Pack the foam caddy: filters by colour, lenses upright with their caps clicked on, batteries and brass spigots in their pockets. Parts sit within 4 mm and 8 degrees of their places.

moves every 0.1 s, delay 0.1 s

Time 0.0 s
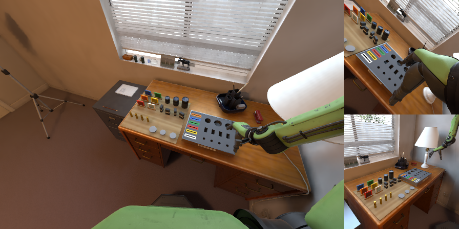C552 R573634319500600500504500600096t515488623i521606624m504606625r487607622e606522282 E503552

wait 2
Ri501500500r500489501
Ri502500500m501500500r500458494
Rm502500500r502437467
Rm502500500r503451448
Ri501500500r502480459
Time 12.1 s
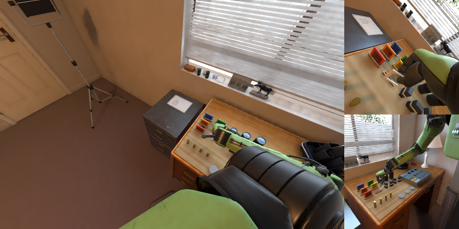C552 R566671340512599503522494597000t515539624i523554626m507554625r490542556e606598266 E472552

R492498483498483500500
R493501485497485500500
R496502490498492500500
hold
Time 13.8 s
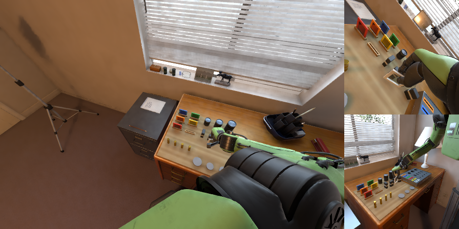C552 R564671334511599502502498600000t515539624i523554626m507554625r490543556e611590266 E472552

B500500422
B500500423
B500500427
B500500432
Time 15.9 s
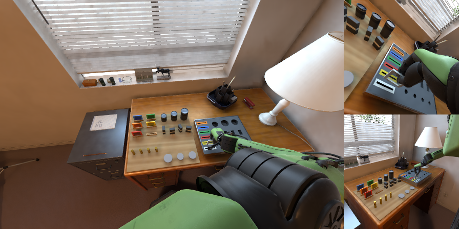C552 R563672332510599502492499600000t515539624i523554626m507554625r490543556e612588266 E472552

R499509495499495502500
R500505497
R500502498500500501500
hold
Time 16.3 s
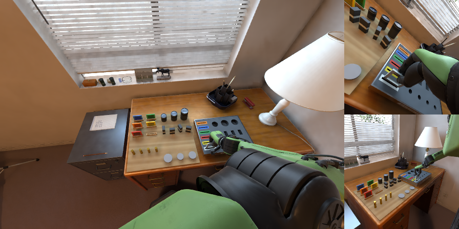C552 R562675330508600501486500599000t515539624i523554626m507554625r490543556e611589264 E472552

R500500500
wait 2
R500500501500499500500
R500501501
R500503500500499501500
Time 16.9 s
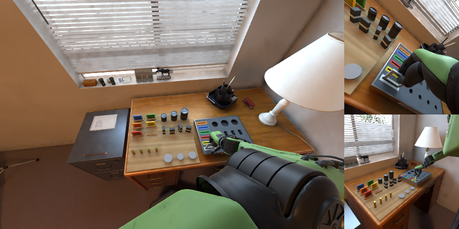C552 R562676330507600501485500599000t515539624i523554626m507554625r490543556e611589264 E472552

R500505500
R500506500
R499505500
R499505499500500500500
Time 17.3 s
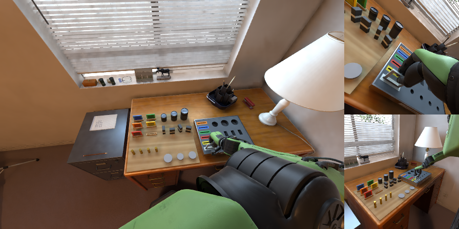C552 R562678330506600502485499599000t515539624i523554626m507554625r490543556e610592262 E472552

R500505500
R500506500
R499505500
R500505500500500500500
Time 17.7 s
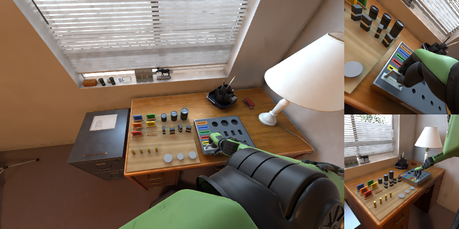C552 R562680330506600502484499599000t515539624i523554626m507554625r490543556e609595259 E472552

R500505500
R500505500
R500506500
R500506500
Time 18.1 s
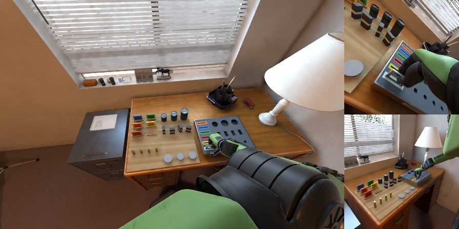C552 R562683330506600502484499599000t515539624i523554626m507554625r490543556e607597257 E472552

R499505500500500500500
R499505499
R500505499
R500503500
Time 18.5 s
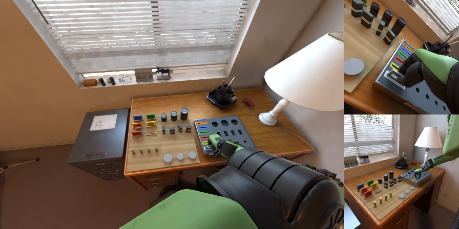C552 R562685329506600502485498599000t515539624i523554626m507554625r490543556e606599256 E472552

hold
hold
R500500500t502514495i499492497m499492497
R500499500t501505499i500497499m500497499
Rt500499500i500501500m500501500
